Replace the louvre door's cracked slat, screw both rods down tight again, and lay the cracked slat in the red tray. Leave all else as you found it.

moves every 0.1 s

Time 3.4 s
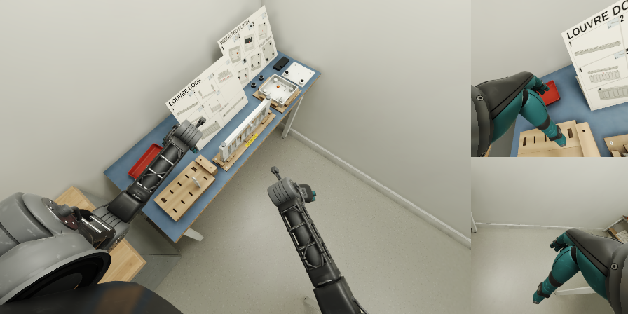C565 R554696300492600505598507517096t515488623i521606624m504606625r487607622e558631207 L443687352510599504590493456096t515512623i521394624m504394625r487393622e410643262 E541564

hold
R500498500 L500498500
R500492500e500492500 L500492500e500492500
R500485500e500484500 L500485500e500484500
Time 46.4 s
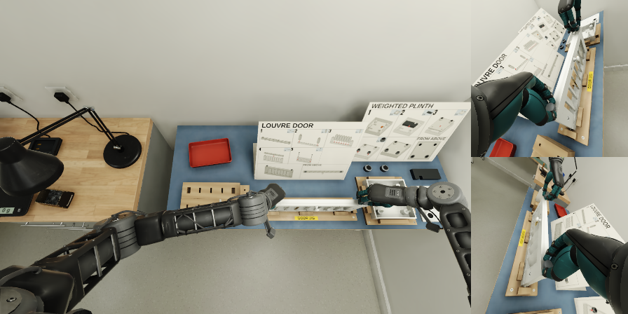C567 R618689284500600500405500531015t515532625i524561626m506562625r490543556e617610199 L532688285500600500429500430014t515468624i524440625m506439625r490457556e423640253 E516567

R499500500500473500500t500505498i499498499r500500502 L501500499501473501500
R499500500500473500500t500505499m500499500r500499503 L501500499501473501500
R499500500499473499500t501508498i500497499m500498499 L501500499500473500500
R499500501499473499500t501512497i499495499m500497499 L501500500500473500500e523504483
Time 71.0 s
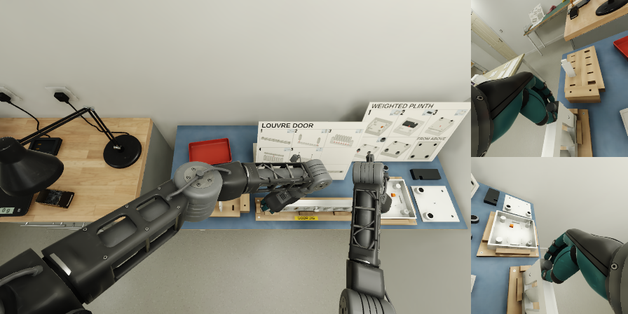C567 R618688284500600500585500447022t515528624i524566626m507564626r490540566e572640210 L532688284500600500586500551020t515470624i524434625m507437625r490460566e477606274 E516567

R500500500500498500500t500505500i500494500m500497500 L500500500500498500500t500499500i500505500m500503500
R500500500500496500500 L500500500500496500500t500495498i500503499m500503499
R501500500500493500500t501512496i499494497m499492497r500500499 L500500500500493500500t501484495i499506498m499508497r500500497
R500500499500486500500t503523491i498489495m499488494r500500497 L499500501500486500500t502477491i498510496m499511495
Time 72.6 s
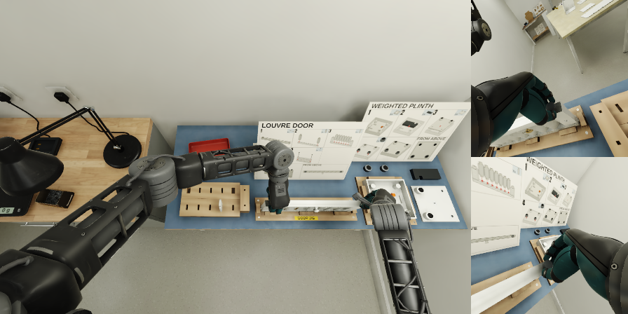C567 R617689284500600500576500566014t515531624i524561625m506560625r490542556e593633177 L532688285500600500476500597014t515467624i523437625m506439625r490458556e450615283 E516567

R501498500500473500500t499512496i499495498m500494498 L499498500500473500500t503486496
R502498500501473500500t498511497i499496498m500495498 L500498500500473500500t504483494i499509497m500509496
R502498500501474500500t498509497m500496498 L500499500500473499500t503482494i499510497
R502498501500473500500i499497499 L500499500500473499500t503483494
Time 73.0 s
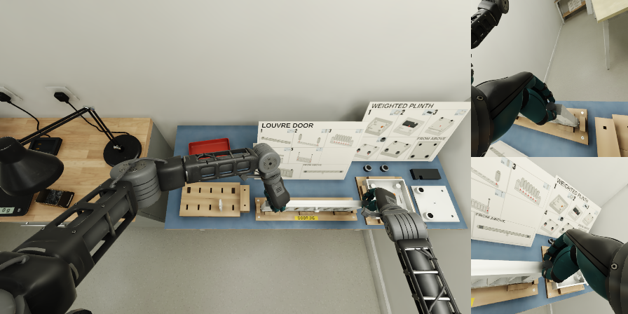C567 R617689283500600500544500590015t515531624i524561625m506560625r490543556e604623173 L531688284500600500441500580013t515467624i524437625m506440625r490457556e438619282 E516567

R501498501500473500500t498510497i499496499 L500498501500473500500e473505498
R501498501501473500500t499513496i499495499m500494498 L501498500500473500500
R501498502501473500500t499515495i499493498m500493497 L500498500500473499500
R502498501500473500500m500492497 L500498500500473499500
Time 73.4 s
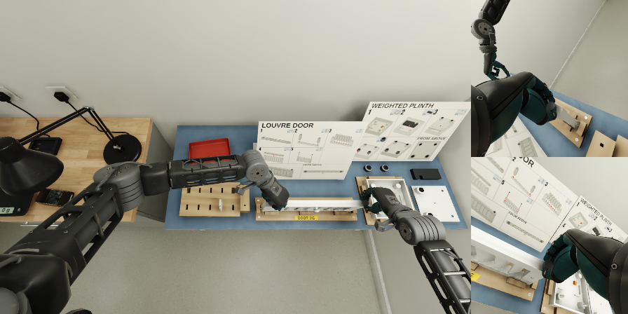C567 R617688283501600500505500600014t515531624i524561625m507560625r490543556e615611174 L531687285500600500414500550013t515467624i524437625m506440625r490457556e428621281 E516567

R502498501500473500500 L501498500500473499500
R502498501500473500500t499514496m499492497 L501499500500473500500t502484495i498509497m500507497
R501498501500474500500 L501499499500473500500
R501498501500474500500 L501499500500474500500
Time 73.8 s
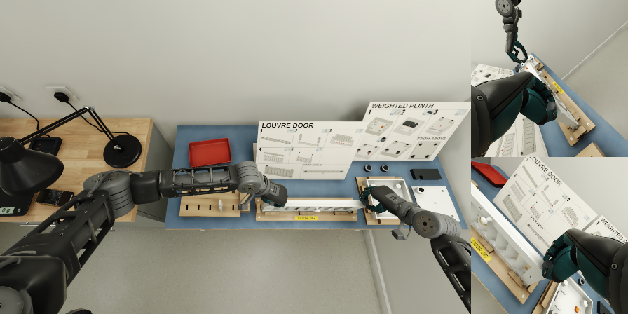C567 R618688283501600500467500594014t514531624i524561625m506560625r490543556e621604179 L532687284500600500401500513013t515467624i523437625m506440625r490457556e421624277 E516567

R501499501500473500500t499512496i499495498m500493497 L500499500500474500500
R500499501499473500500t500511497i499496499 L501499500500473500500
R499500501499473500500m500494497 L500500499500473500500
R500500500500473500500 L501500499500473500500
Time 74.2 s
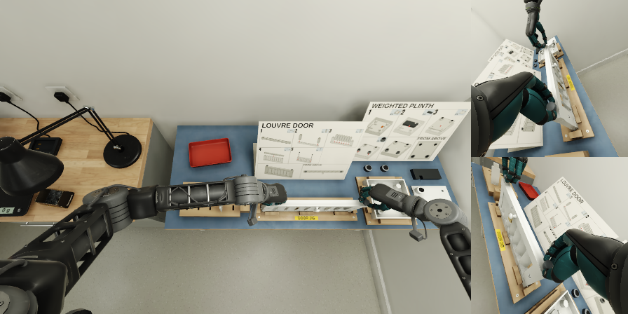C567 R618688284500600500432500574014t514531624i523560625m507560625r490543556e619608186 L532687285500600500404500473013t515467624i523437625m506440625r490457556e418630269 E516567

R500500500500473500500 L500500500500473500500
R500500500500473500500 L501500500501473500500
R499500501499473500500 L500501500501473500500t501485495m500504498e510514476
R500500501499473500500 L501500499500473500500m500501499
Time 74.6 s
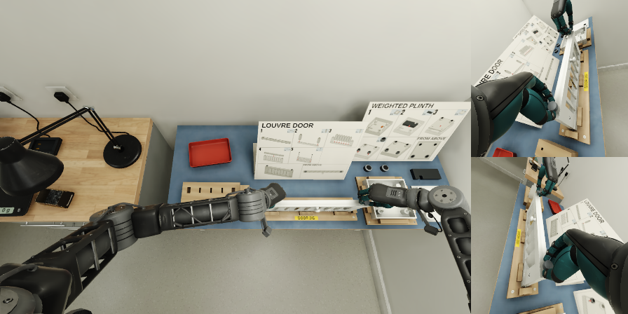C567 R618688284500600500411500546015t514531624i523560625m506560625r490543556e617611196 L531687285501600500419500442010t513466624i523437625m506445622r490457556e421637258 E516567

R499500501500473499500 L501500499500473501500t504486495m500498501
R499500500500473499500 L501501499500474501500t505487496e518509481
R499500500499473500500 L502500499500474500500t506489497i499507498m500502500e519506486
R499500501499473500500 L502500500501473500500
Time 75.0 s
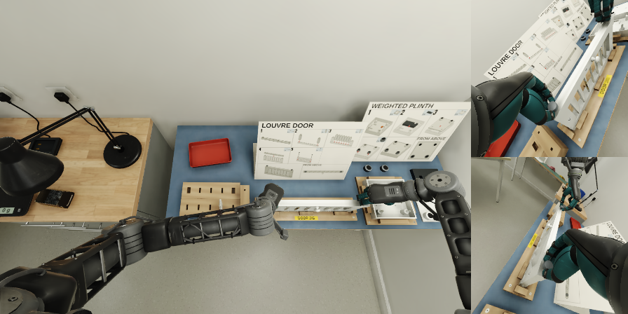C567 R618688284499600500400499502015t514530624i523560625m506559625r490543556e614612208 L531687285501600500452500412010t512466623i523437625m506444623r490457556e427641250 E516567

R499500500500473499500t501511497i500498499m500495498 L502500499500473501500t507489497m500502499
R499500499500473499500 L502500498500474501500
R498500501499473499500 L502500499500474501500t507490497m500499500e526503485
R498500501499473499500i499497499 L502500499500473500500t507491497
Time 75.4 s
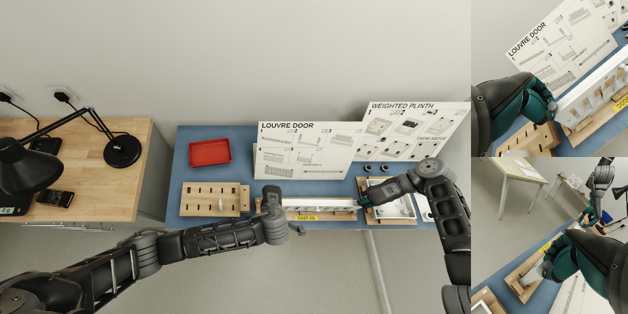C567 R618688284500600500407500463015t514530624i524560625m507559625r490543556e611610218 L531687285500600500491500400010t512466623i523437625m506444623r490457556e437643242 E516567

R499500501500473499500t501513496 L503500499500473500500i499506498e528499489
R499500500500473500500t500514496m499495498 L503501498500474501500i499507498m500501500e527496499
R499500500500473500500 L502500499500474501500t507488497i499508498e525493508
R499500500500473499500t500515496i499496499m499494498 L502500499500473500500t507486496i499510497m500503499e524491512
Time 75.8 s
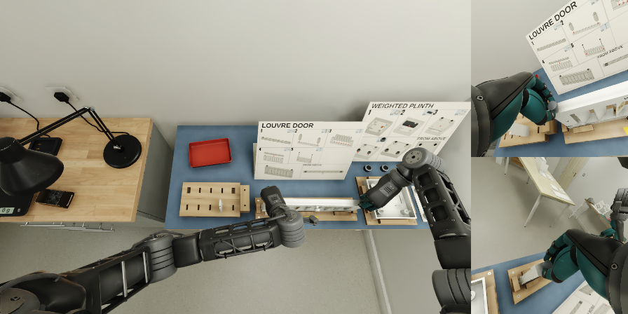C567 R618688284499600501429500429015t515530624i523560625m506559625r490543556e608609226 L531687285500600501530501405010t513465623i523436625m506444623r490457556e448642241 E516567

R499500499500475499500 L502500499499475500500m500503498e523491512
R499500500499485499500 L501499499499485501500i499512496m500504498e514493511
R499499500t500513496 L501498499t507489497i499509498m500502500
R499498500500499500500t499511497i500496499m500495498 L501498500t506490497m500500501e501497509
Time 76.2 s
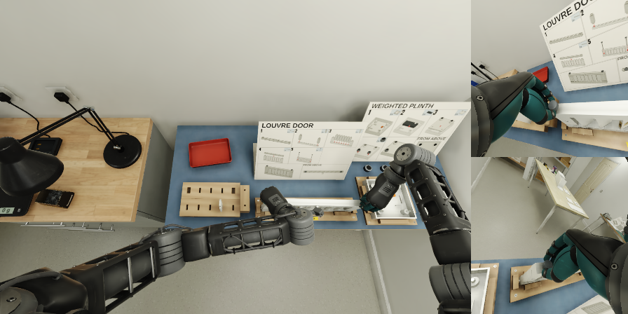C567 R618687283500600500443500418014t515531624i523561625m506559625r490543556e607608228 L531687285500600501548501412009t515464623i524435626m506447622r490457556e453640244 E516567

R500498500t499510497 L502497500t505491498i499508498m500498501e500497510
Rt499509497i500497499m500496498 Lt504494499i499508498m500498501e500498506
Lt503497499i499507498m500497501
R499500500t499508498i499498499 Lt503499499i499506498m500497501r500501501
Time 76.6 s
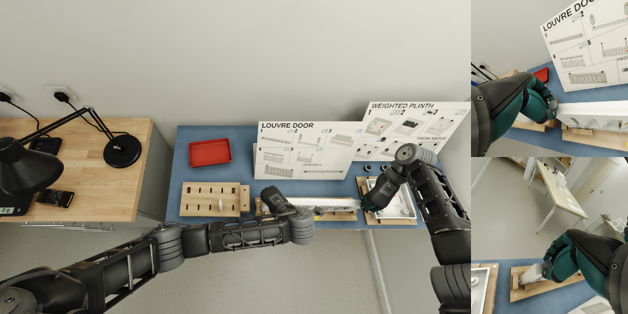C567 R618687283499600500444499417015t515530624i524560625m506559625r490543556e607608228 L531686285500600501548501412011t515465624i523435626m506444624r490457556e453639247 E516567

Rt499511497i499497499 Lt502499500i499505499r500501502
Rt499514496i499496499m500494497 Lt502499500i500504499m500498501r500501503
Rt499515495i499495498 Lt502495499i500507498m500501500r500501503
Rm500493497 Li500506498r500500501
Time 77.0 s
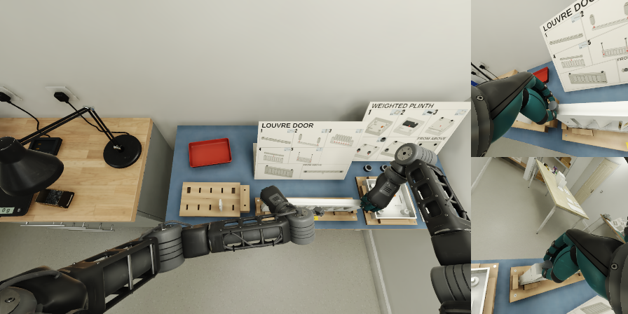C567 R618686283499600500444500417014t515531624i524561625m506559625r490543556e607608228 L531686285500600501548501412013t515467624i524435626m506442625r490458558e453639247 E516567

Ri499495499 Lt501498500i499502500m500501500r500500499e500498504
Rt499516495i499494499 L502497499500505500500t500501500i499498500m500498500e495497512
Rt500517495m500492497 L502482500499525500500t500504500i499496500m500496500e477496527
Rt500516495 L501468500499545500500t501506500i500495500m500494500e459493537
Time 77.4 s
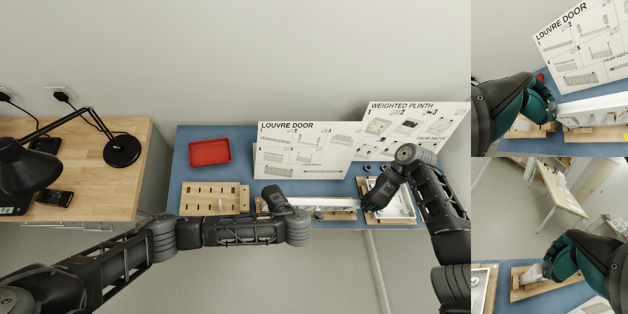C567 R618686283500600500444500417014t514531624i524560626m507560625r490543556e607608228 L532681285501600500525500403018t514469624i523432626m506440625r490458558e449638252 E516567

Rt500514496m499492497 L499475500499556500500t501510500i500493500m500488500r500501503e450489538
Rt499512497i499495498m499493497 L499491499499558501500i501498500r500501505e449488531
Rt499510497i499496498m499494497 L499500499499558501500t500504500m500494501r500501506
Rt500509498i499497499 L500501499499559500500r500501505
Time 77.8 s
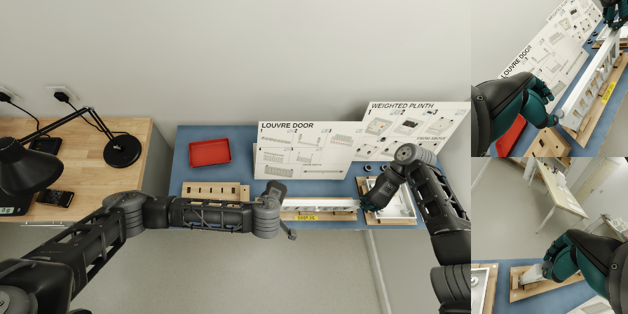C567 R618687283500600500444500417014t514531624i523560625m506560625r490543556e607608228 L532677285499600500444500417033t515477624i524429626m506429625r490459563e428633266 E516567

Rm500495498 L500500501499559500500e465469536
Rt500511497 L500500501499557499500r500500502
Rm500494498 L500500501499552499500
Rt500510497 L499500501499546499500
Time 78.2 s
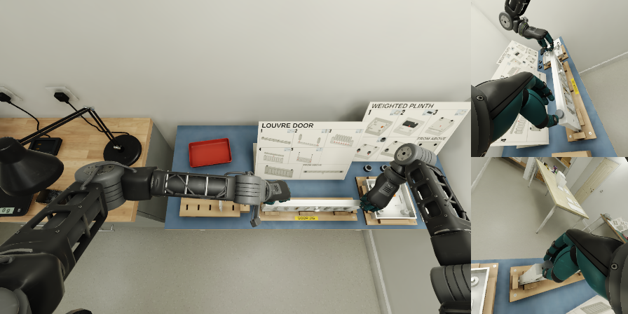C567 R618687283500600500444500417015t514531624i523561625m506560626r490543556e607608228 L532677284500600501402500483032t515477624i524429626m506430626r490460566e418619281 E516567

Rt500509498m500494498 L500500502499543500500
Rt500508498i500497499 L500500502499541500500
Rm500495498 L500500501499540500500
Rt500508498i500498499 L500500501499541500500
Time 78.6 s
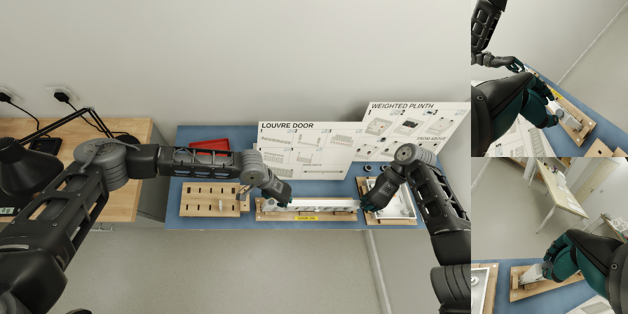C567 R618687283500600500444500417015t514531624i524561625m506560626r490543556e607608228 L531677285500600501406499535032t515477624i524429626m506430626r490460566e423608290 E516567

Rt500507498r500500501 L501500501499544500500
Rt500506498m500496498 L501499500499546500500
Rr500499502 L501500499499550500500
Rt501507498 L500500500500555500500
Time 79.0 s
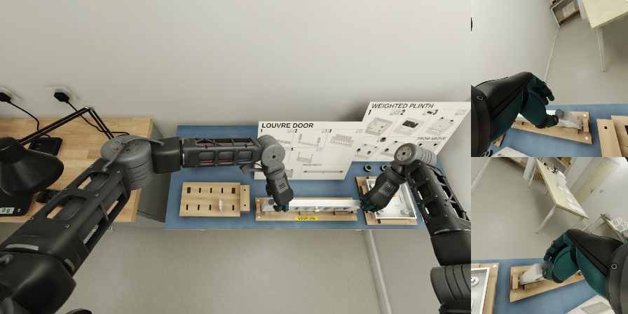C567 R618687283500600500444500417015t514530624i524561625m507560625r490542557e607608228 L532677285500600500459500591032t515477624i524429626m506430626r490460566e438607291 E516567

Rt501510498i499497500m500495498 L501500500500557500500e559488494
Rt501512497i499496499m500494497r500500499 L501500500500558501500
Rt501512497i499495499r500501499 L500500500500557501500
Rt500510497 L500500500501555501500
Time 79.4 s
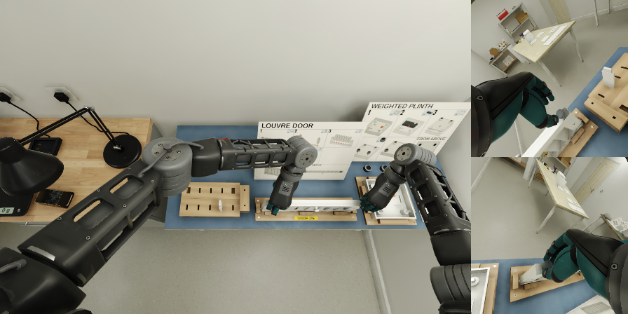C567 R618687283500600500444500417015t514531624i524561625m507560625r490543557e607608228 L532677284501600499541501591032t515477624i524429626m506430626r490460566e462602287 E516567

R500500500t500509498i499497499m499494498r500501499 L500501501501547501500
Rm499495498 L500504501501539501500e524499485
Rt500508498 L499507501501531500500e515503489
Ri500497499 L499509500501523500500e510505491
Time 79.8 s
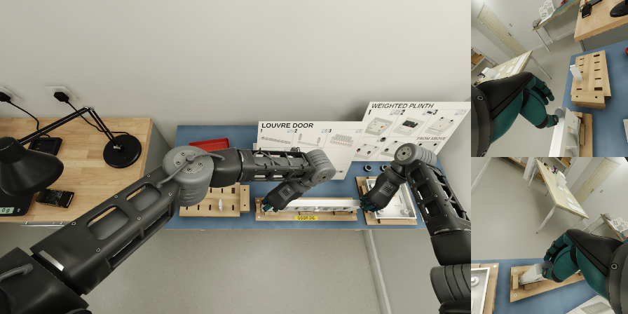C567 R618686283500600500444500417015t514531624i523561625m506560625r490543556e607608228 L532679284500600499583500556032t515477624i524429626m506430626r490460566e473601281 E516567

L500509500501513500500e506507491
L500510500e504508492
Le502505496
Rt500507498r500499501 L500502500
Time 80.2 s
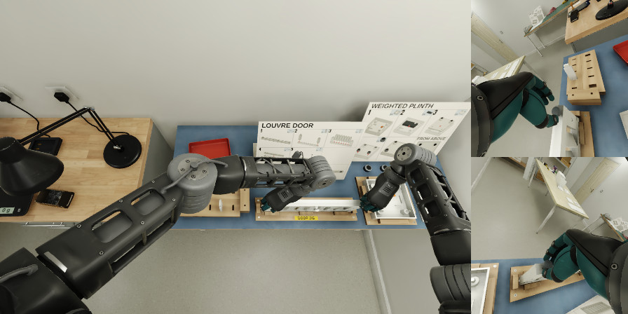C567 R618687283500600500444500417015t514531624i524561625m506560625r490543556e607608228 L532682284500600500586500550032t515477624i524429626m506430626r490459566e475603278 E516567

Ri499498499
Rm500496498
Rt500509497i499497499m500495498 L500501500
Rt500510497i499496499 L500507501
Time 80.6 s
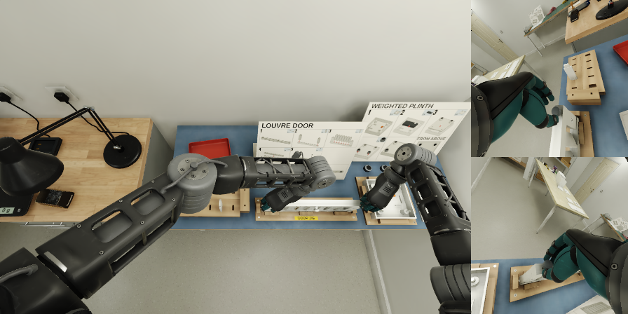C567 R618687283500600500444500417015t514531624i523561625m506560625r490542557e607608228 L532682285500600500586500550032t515477624i524429626m506430626r490460566e475604278 E516567

Rt501512497i499495499m500493498r500501499 L500513500
Rt501514496i499494498m500492497 L500515499
L500512500
Rt500512497m500493497 L500507501
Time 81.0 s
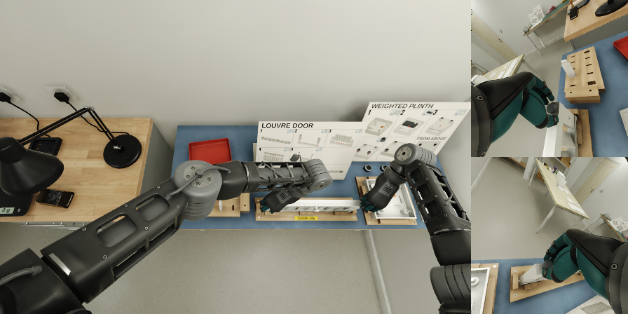C567 R618687283500600500444500417014t515531624i523561625m507560625r490543556e607608228 L532688285500600500586500550032t515477624i524429626m506430626r490460566e477605275 E516567

Ri500496499
hold
Rt500511497m499494497
Rt500509497i499497499 Lt500495500i500506500m500505500
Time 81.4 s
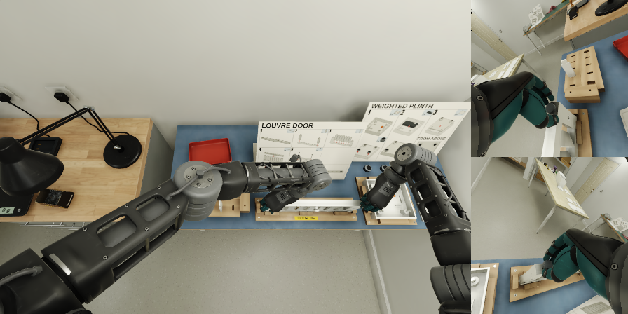C567 R618687283500600500444500417014t514531624i524561625m507560625r490543556e607608228 L532688285500600500586500550032t515477624i524429626m506430626r490460566e477606275 E516567

Rt500508498m499495498 Li500507500
L501500500500499501500i500507500m500506500
Rt500510497 L501500499500498501500t500496500i500506500m500506500
Ri499496499m500494497 L500500499500498500500t500496500
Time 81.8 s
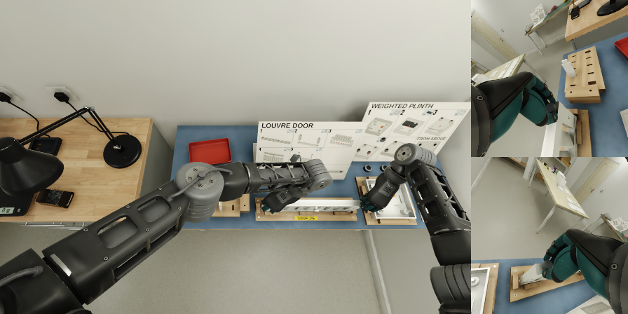C567 R618687283500600500444500417015t514531624i524561625m506560625r490543556e607608228 L532688284499600500585501552018t515471624i524438626m506438626r490460566e478606274 E516567

L499500500500497500500t500496500
Rt500511497 L500500501500494500500t500496499i499504499m500502499
Rt501512497i499495499 L500499500500486500500t501486496i498509497m500507497r500500498
Rm500493498 L499499500500478500500t502481493i498512496m500510495r500500497
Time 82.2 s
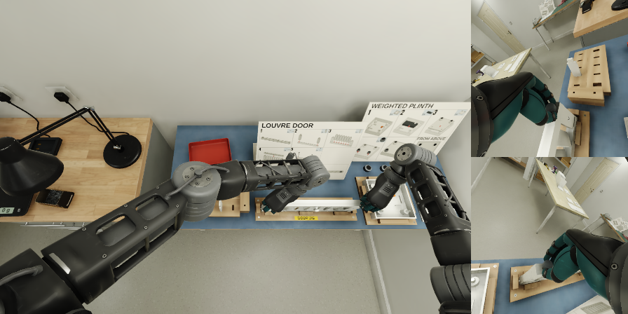C567 R618687283500600500444500417014t515531624i523561625m506560625r490543556e607608228 L532688284500600500577500564015t514469624i524440626m506439625r490459565e476606275 E516567

Rm500493497 L499498501500474500500t503484495i498510497m500508497
Rt500511497 L500497501500473500500t504486496r500500497
Rt500510497i500496498m500494497 L500498501500474500500t505487497i499507498r500500497
Rt500509498i500497499 L500499500500474500500t507489497i499505498m500506497e479505511
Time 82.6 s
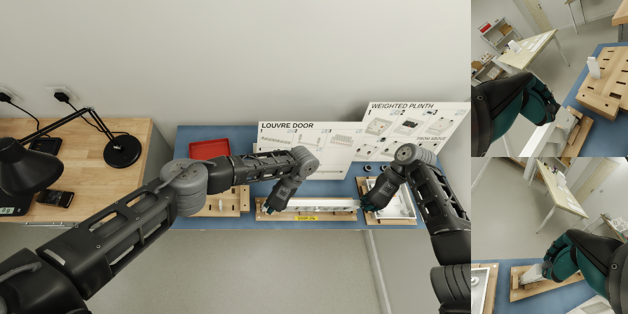C567 R618687283500600500444500417015t515531624i524561625m507560625r490543556e607608228 L531688285499600500546501589013t511469624i524442625m506439626r490459561e470609278 E516567

Rt500508498m499495498 L500499500500473500500t508492498i499503499m500505498r500500497
Rt500510497 L500499501500473499500t508494499i499502499m499505498
L500500500500473499500t506495499i499501500m499505498r500499498
Rt500509498 L501500500500473500500m499506498
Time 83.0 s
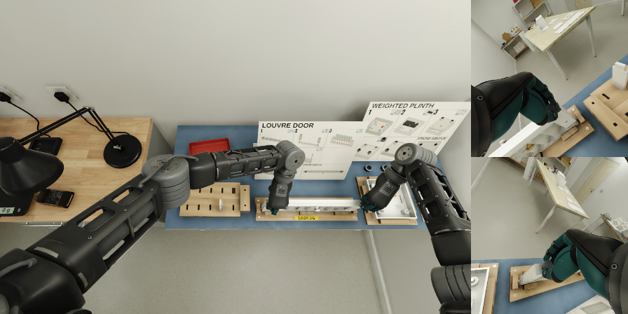C567 R618686283500600500444500417015t515531624i524561625m506560625r490543556e608608228 L531687285499600500508500600014t517469624i524442625m506437626r490459558e459612282 E516567

L502499500500473500500t501494499m500508497
L501499500500473499500t500496499m500506498
L501499500500473499500m500504498r500500501
L501500500500473500500r500500502e472506501
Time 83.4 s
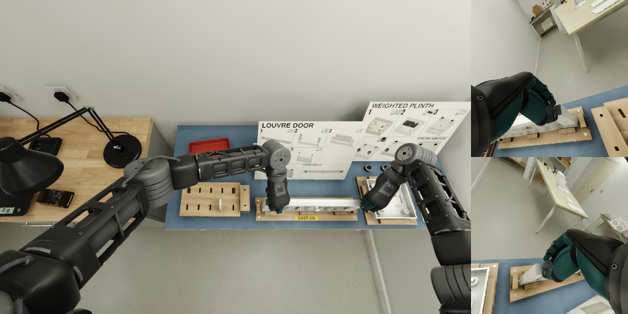C567 R618686283500600500444500417015t515531624i524561625m506560625r490543556e608608228 L531687285500600500472500596015t516470625i524442626m507439626r490458558e447616283 E516567

Rt500507498 L501500500500473500500t501495499i500501500
Rm500495498 L500500500500474500500
Ri499497499m500496498r500499501 L499500500500474499500t502495499i500502499r500500501
L500500500500473499500m499503499
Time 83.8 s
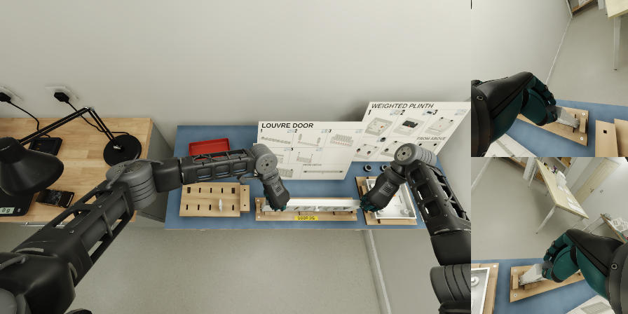C567 R618687283500600500444500417015t514530624i524561625m506560625r490543556e607608228 L531687285500600500433500575015t515471625i524442626m507439625r490458560e436619282 E516567

L500500500500473500500
Rt500509497m500495498 L500500499500473500500
Rt500510497i499496499 L500500500500473500500t502493499m500504499
Rt500511497m500494498r500501499 L500500500500473500500t502493498
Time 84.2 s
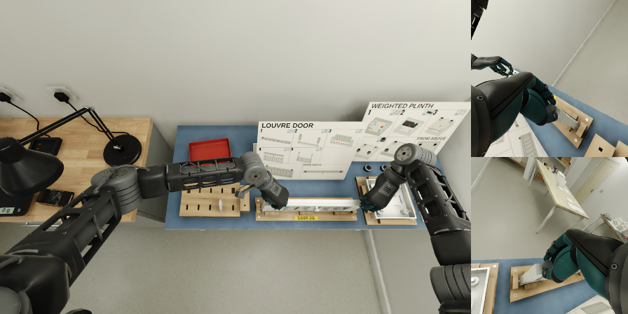C567 R618687283500600500444500417015t514531624i523561625m506560625r490542557e607608228 L532687284500600500409500542015t516470625i524441625m506439626r490458560e426622279 E516567

Rt500514496i499494498m500493497 L500500500500473500500r500500499
Rm500492497 L500500500500474500500t501495499
L500500500500474500500t501495499
Rt501513496 L500500500500473500500t502494499m500506498
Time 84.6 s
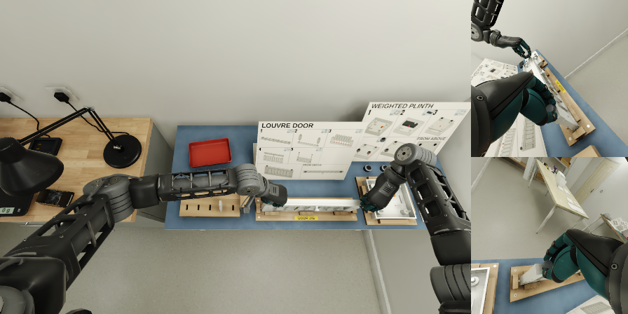C567 R618687283500600500444500417014t514531624i523561625m506560625r490543556e607608228 L532687285500600500400500504015t516470624i524442625m506438626r490459560e420626274 E516567

L500501500500473500500
L500501500500473500500t501495499m500505498
Rt501512497i499495499m500493497 L500500500501473500500t501496499i499502500
L499500500501473500500t501497499e503515477
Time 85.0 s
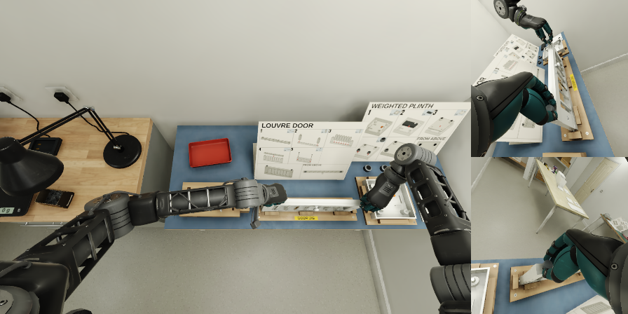C567 R618687283500600500444500417014t514531624i523561625m507560625r490543556e607608228 L532687284501600500406500465013t517468624i523443625m507437626r490459560e419633265 E516567

L499501500500473500500r500500501
Rt500511497i500496498m499494497 L499501501500473501500t500499500m499505499
Rt500509498i500497499m499495498 L499501500501473501500t499500500i500499500m499505498r500500502
Rt500508498i500498499 L498501500501473501500
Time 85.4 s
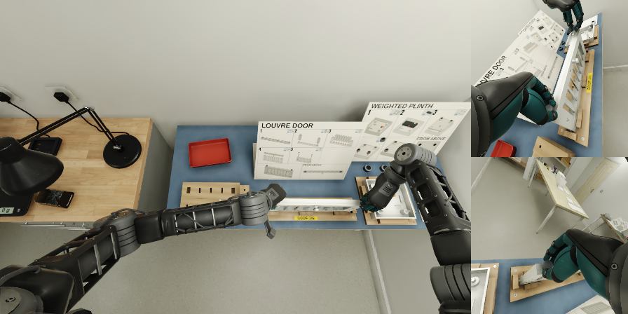C567 R618687283500600500444500417015t514531624i524561625m506560625r490543556e607608228 L532687285501600500428501431013t516468624i523443625m506436627r490459561e422639254 E516567

Rt500509497i499497499 L498501500500473501500t499500500r500501502
L499501500500473501500
Rt500506498i499498499m500496498 L499501501501473501500t500498500i500501500m500506498e520507481
Rt501509498i500497499m500495498r500499501 L498501500501473501500t500497499i500502499m500507497
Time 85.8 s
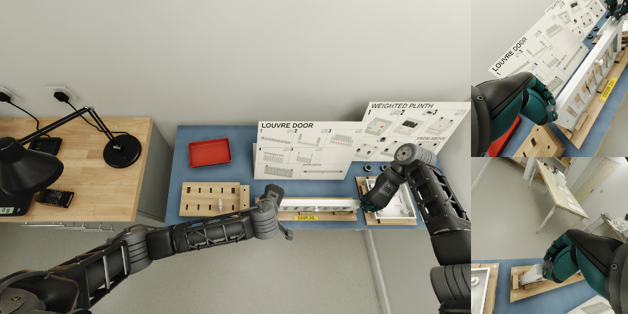C567 R618687283500600500444500417015t514530624i523561625m506560625r490543556e607608228 L532687285501600500460501408015t516470625i524442626m506438626r490460563e430643244 E516567

Rt501511497i499496499m500494497 L499500500500473501500m500505498r500500499
Rt501514496i499495498m500493497 L499501500500473501500t500497499i500502499m500504499
Rt501513496r500501499 L499501500500474501500t501496499i499502499
Ri499495499 L499500500500474501500t502493498i499503499m500506498r500499499e524498495
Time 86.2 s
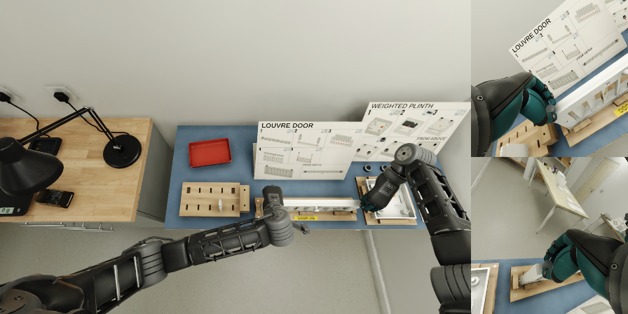C567 R618687283500600500444500417014t514531624i523561625m506560625r490543556e607608228 L532687285500600500499500400015t514470624i524442625m506438626r490459562e441644237 E516567

L499500499500473501500m500505498r500499498e522495506
Rt501513496i499494499 L500500500501473501500t503494499e522493512
L499500500500473500500t503493499e522492513
Rt500512497 L498500500500475500500m499505498r500500498e520491512
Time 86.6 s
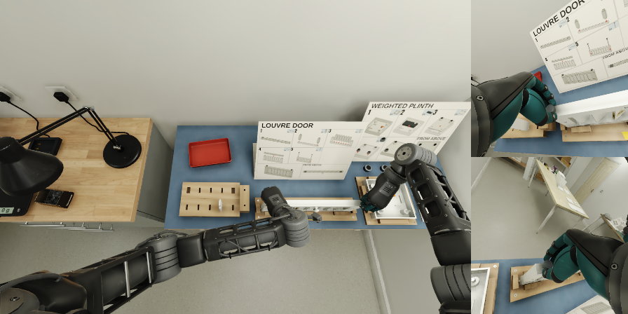C567 R618686283500600500444500417014t515531624i523561626m506560625r490543556e607608228 L532687285501600500534500406015t514470624i524443625m507438626r490459560e450641241 E516567

Ri499495498 L498500500500484501500t504493498e513493510
Rt500511497 L499499500500494501500t504494499i499502500m499504499e504496509
Rt500510497i500496499m500494498 L499498500m500503499r500500501
L500497500i499503499e499498508
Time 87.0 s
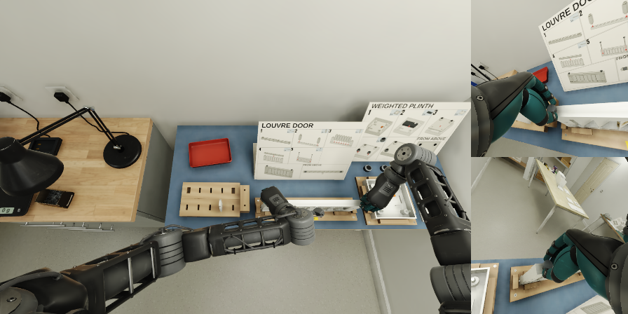C567 R618687283500600500444500417015t514531624i524561625m507560625r490543556e607608228 L531687285500600500547501412015t515471625i524441626m506440626r490459559e454640244 E516567

L500497500m500502499e499498507
Lt502495499i499503499r500500501
Rt500509498i499497499m499494498 Lt501496499m500501500r500500502
Rt500508498m499495498 Li499502499
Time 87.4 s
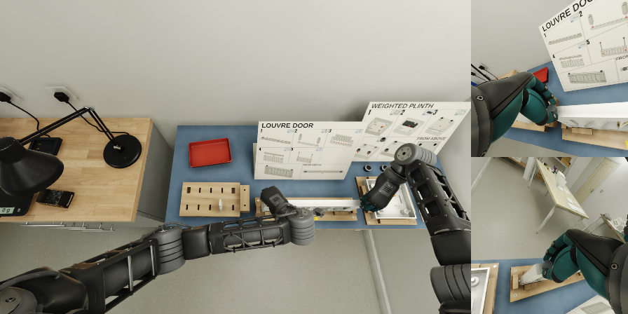C567 R618687283500600500444500417015t514531624i524561626m506560626r490543556e607608228 L531686285500600500547501412016t516471625i524441626m506440626r490459561e453639246 E516567

Lt500497499i500502499m501500500r500501502
Rt501507498i499498499r500499501 Lr500501502
Lm500500499
Lt500499500i499501500m499500500r500499500
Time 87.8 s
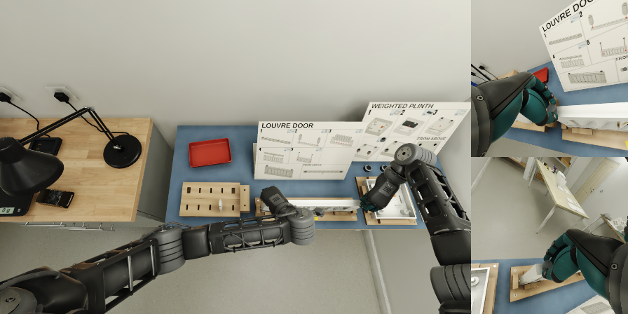C567 R618687283500600500444500417015t515530624i523561625m506560625r490543557e607608228 L531686285500600500547501412016t516471625i524441626m507439625r490459563e453639246 E516567

Rt500510498i500496499m500495498 L500498500500503499500t500501500i499499500r500499499e496498509
Rt500512497i500495499m500494497 L501483500500522499500t500503500i499497500m500497500e477497526
Rr500501499 L500468501500543500500t500505500i500495500m500495500r500500499e460495537
Rt500510497 L499474501499554500500t500508500i500489500m500490500r500501501e451491538
